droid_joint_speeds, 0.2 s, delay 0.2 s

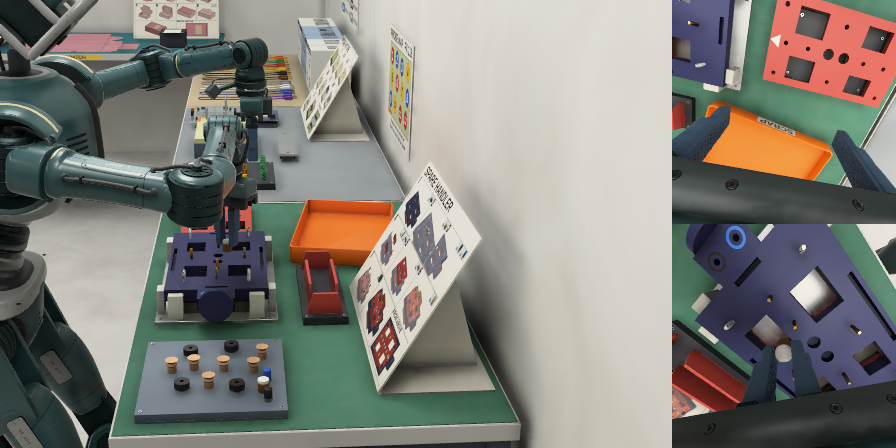R joints 83 19 -84 106 84 -95 26, 388 -14 110, 1 0 -100, -87 50 0, 17. L joints 91 62 -77 105 94 -103 44, 439 308 197, 1 -1 -100, -2 100 -1, 110. Torso joints 427. Base. Camera 427 -1732 763, 9 94 -34, 100 -9 2

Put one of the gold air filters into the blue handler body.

[-0.09, -0.34, -0.09, -0.23, -0.12, 0.06, 0.11, 1.00, 0.00, 0.00, 0.00, 0.00, 0.00, 0.00, 0.00, 0.00, 0.000, 0.000, 0.000, 0.00]
